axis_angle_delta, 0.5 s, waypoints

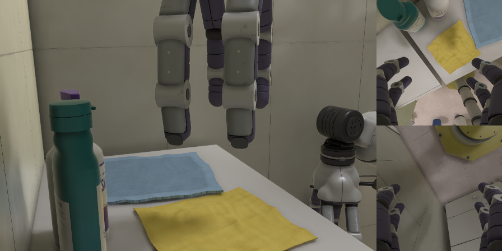R 397 -259 515, 0 0 -100, 0 100 0, 202, tips 29 -117 235, 29 116 235, -29 116 235, -29 -116 235. L 650 290 992, 0 0 -100, -11 -99 0, 166, tips 29 99 235, 29 -93 235, -29 -93 235, -29 93 235. Camera 625 716 1063, 16 -96 -22, -99 -16 -2

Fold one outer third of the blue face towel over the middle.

right rotation: 0.97 -0.25 -0.01 0.1
left position: 1.4 -8.1 0.5; rotation: 0.01 -0.02 -1.00 16.6; gripper: 13.0; thumb: 0.0 -1.7 0.0; index: 0.0 2.1 0.0; middle: 0.0 2.1 0.0; ring: 0.0 -2.1 0.0
